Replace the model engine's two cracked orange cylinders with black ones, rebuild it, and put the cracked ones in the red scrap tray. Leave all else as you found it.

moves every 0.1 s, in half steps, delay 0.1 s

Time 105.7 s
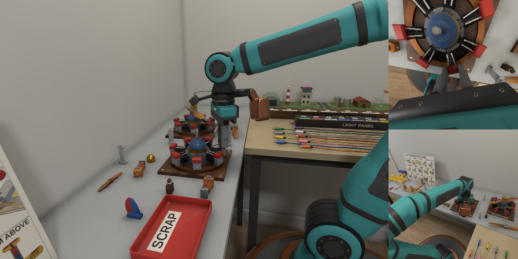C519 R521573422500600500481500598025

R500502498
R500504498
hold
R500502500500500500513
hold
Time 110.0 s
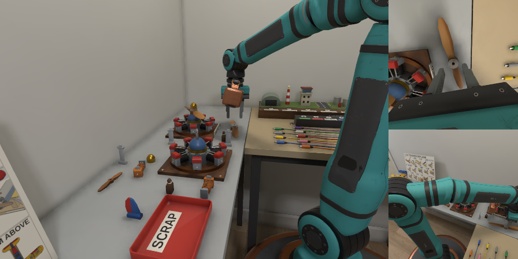C519 R541574493500600500599500487042

R500516498
hold
hold
hold
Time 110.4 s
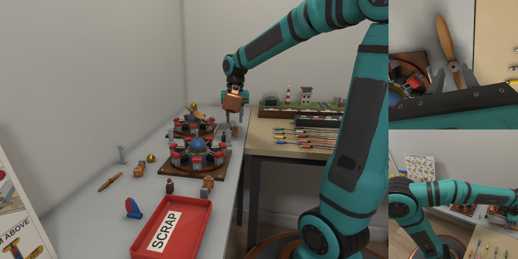C519 R541577493500600500599500487042

R502508498500498500500
R502520498500496500500
R502532498500496500500
R500534500500496500500
R500530498
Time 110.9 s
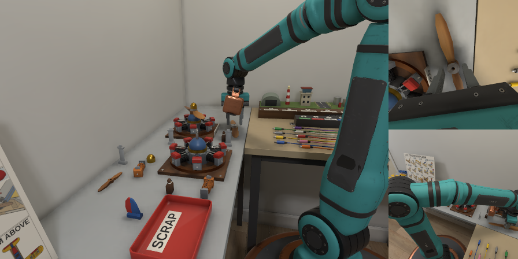C519 R541580493500600500599500489042

R500520498
R502510498
hold
hold
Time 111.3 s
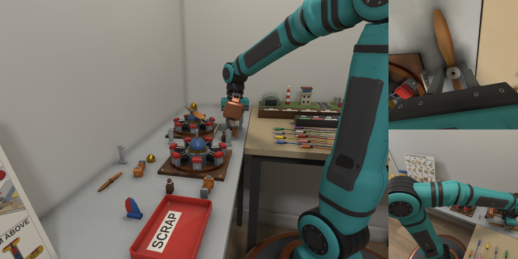C519 R541585493500600500599500490042

hold
R500498500500500500460
R500498500500500500460
R500498498500500500466
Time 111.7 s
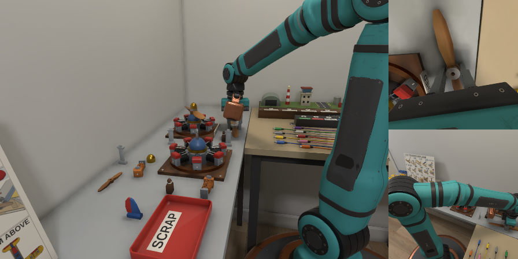C519 R541585493500600500599500490031

R500498498
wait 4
R500482498
R500464498
R500432498
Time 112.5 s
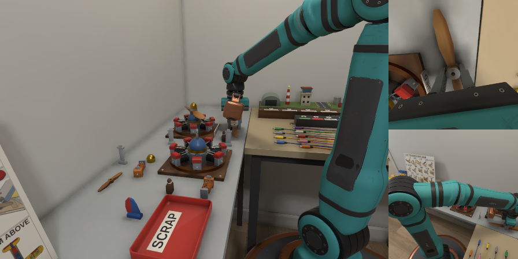C519 R541584493500600499599500490030

R502408498
R502390498
R500386498
R497386494
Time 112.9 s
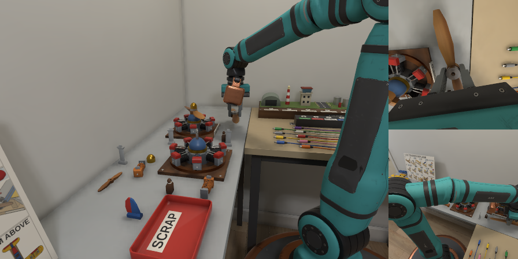C519 R541568493500600500599500490030

R492390483
R483404464502502500500
R475426445500504500500
R465456430500504500500
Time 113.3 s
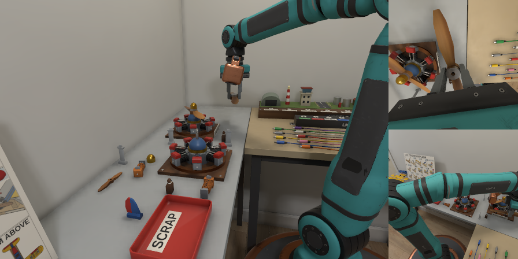C519 R539550489500600500599500489030

R461480422500504500500
R458496417500504500500
R458498416500506502500
R458498416
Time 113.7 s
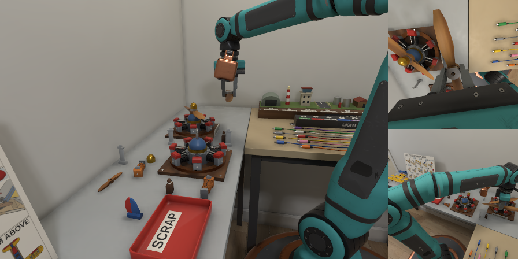C519 R532546476501600501599499486030

R458498416498506502500
R458498416
R458498416498504500500
R458500416500504500500
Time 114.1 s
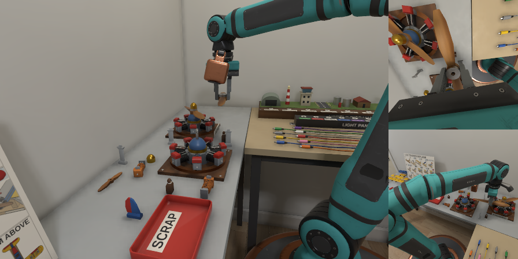C519 R524546461500600500599500483030

R458500416500506502500
R458500416
R458498416498504502500
R458498416498504500500
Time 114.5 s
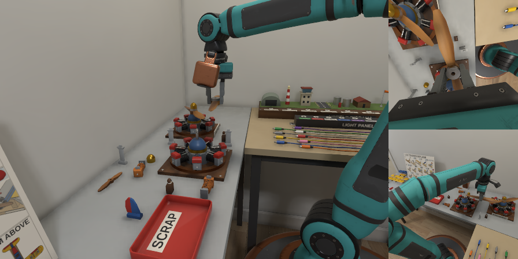C519 R516546447500600501598500480030

R458498416498506500500
R458498416
R458498416500504502500
R460498420500504502500
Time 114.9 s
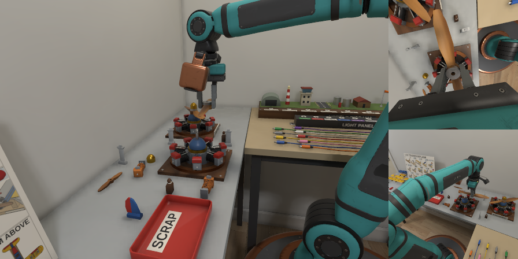C519 R508546430501600500597499477030

R463502426500504502500
R472516441498504502500
R478532458
R488550475
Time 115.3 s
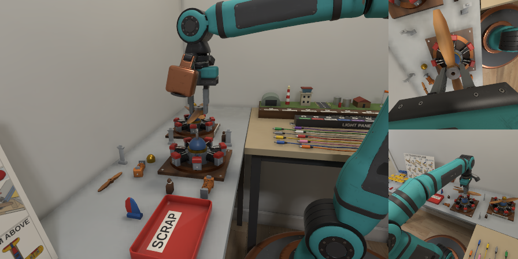C519 R502548420500600500597500474030

R495556487
R499548494
R500534498
hold
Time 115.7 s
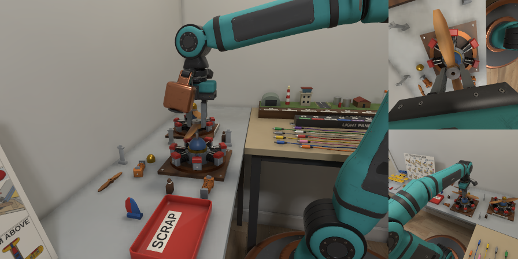C519 R501557418500600500597500474030

hold
hold
R502498498
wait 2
R500504498
R500510498
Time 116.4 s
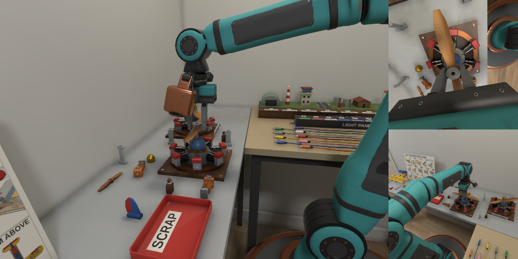C519 R501558418500600500597500474030

R500512500
R500508500
R502502498
R502500496
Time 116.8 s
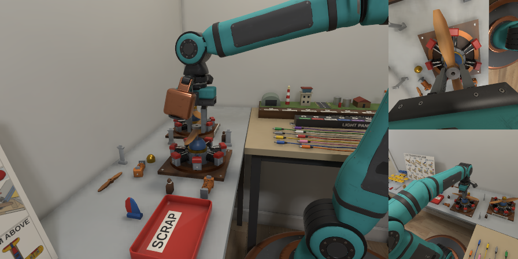C519 R501560418500600500597500474030

hold
R504500498
hold
R502498500
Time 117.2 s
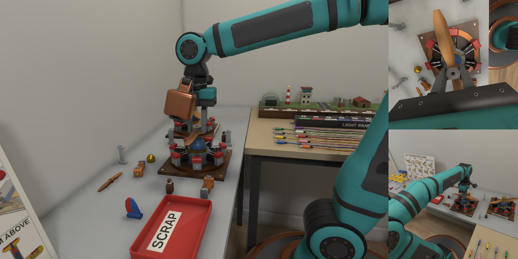C519 R501561418500600500597500474030

R500500500
R500502500
R500502498
hold
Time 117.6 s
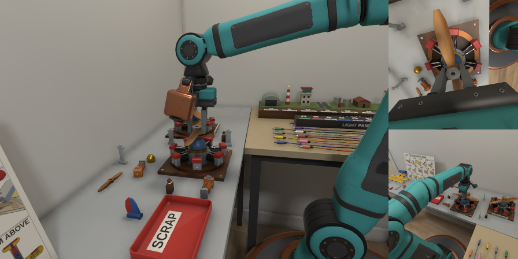C519 R501561418500600500597500474030

hold
hold
R502508498
R502518498
R502522498
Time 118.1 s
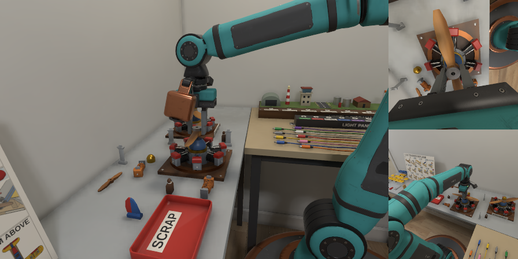C519 R501562418500600500597500474030

R500516500
R500508498
R500504498500500500514
hold
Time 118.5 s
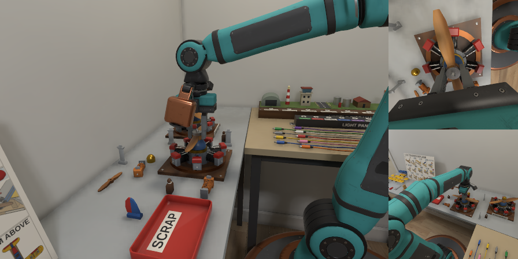C519 R501565418500600500597500474034

hold
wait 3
R502482500
R502462500
R500432500
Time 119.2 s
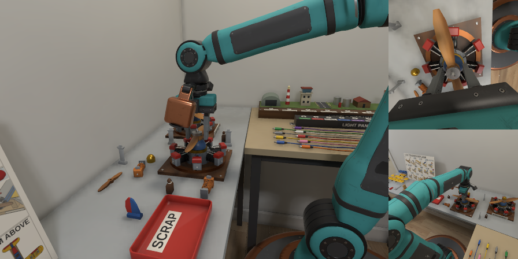C519 R501564418500600500597500474044

R496412498500498500497
R478414500500490500500
R455430504502478500500
R417464508502460500500
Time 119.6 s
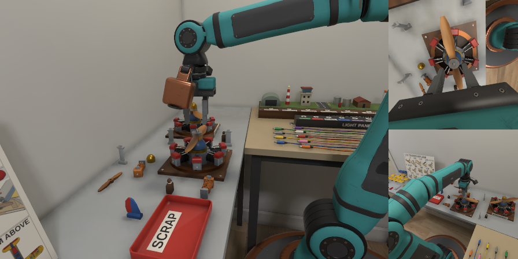C519 R500552418500600500597500476041

R386496511500446500500
R366536513500438498500
R364568515500436500500
R382592511500444500500
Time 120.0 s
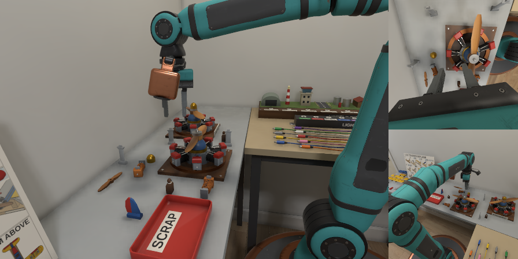C519 R482549420500600500600500505041

R411602507500456502500
R447598503500474502500
R476588502500486502500
R494564499
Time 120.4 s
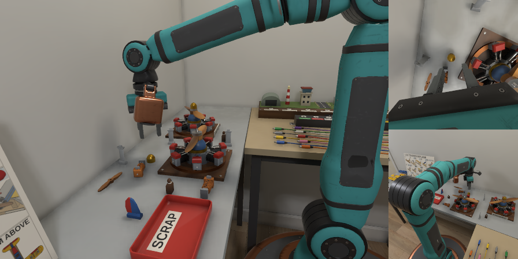C519 R464567423500600500594500534041

R500542500
R502520500
hold
hold
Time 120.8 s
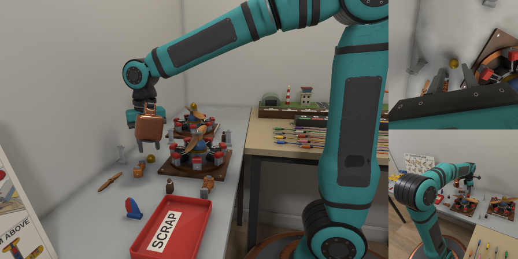C519 R463576423500600500593500536041

hold
R504508498
R504522500
R504536500
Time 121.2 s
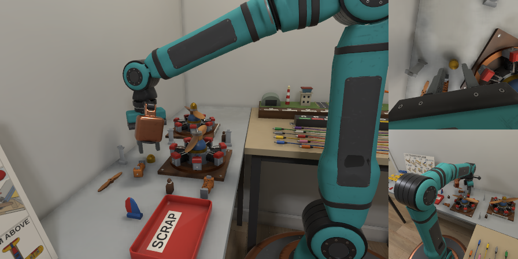C519 R463578423500600500593500535041

R502540500
R502532500
R502520500
R502510500
